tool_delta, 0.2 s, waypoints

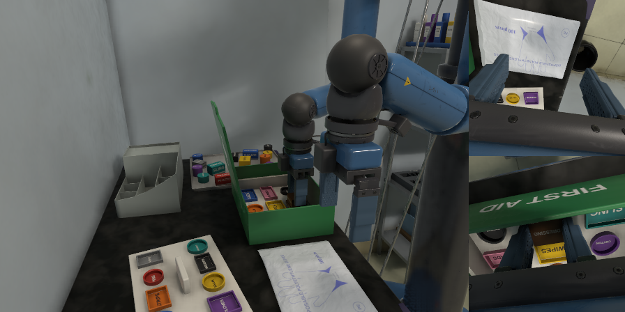R 139 398 748, 0 100 0, 15 0 -99, 39. L 153 272 445, -2 100 -1, 15 -1 -99, 94. Base. Camera 432, -2 35 94, 100 5 0

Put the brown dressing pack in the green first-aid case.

R500500501500500499505 L500500500 B501500500
